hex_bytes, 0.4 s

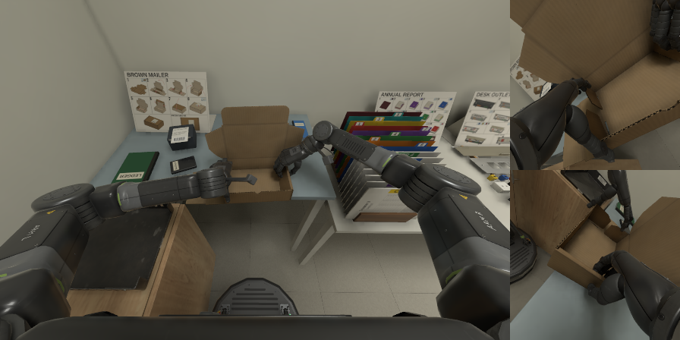R 132 541 449, -2 100 1, -100 -2 -5, 20, tips 16 36 122, 21 71 125, 4 72 125, -12 70 122, -28 69 109. L -101 525 394, -1 99 15, 5 15 -99, 96, tips 16 27 114, 21 -120 115, 4 -122 115, -13 -122 112, -28 -118 92. Base. Head 0 49. Camera 586, 0 75 66, 100 0 0

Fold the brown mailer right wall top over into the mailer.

7FB7E27F980F81C7C1FA181286D7E17F97C57F18007DE7F47F57FA7F48008008008008008008008008000177E87FF8028008008008008008008008008008008008007FF7FF7FE800800
